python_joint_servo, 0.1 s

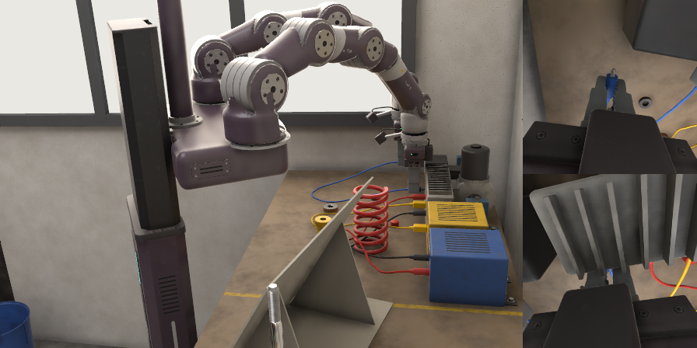R joints -24 66 24 47 0 43 54, 534 17 837, 1 0 -100, -50 -87 0, 12. L joints -4 70 4 66 1 41 -26, 575 150 864, 0 -1 -100, -50 -87 1, 12. Torso joints 783. Base. Camera -233 -1297 1450, 24 91 -35, 96 -28 -7
right.servo_j([-0.413, 1.154, 0.412, 0.826, -0.007, 0.743, 0.943])
right.gripper.move(0.012)
left.servo_j([-0.074, 1.220, 0.067, 1.145, 0.010, 0.707, -0.460])
left.gripper.move(0.012)
torso.move(0.783)
base.move(0.000, 0.000, 0.000)

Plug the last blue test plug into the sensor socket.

right.servo_j([-0.397, 1.187, 0.386, 0.793, -0.007, 0.769, 0.926])
right.gripper.move(0.000)
left.servo_j([-0.074, 1.225, 0.065, 1.138, 0.010, 0.712, -0.459])
left.gripper.move(0.000)
